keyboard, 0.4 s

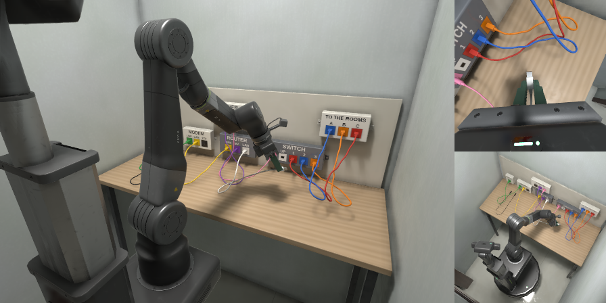R 176 419 831, 47 88 4, 9 0 -100, 13. Base. Camera 555, -1 39 92, 100 2 0

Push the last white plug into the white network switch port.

> d6 f10 w51 q26 x13
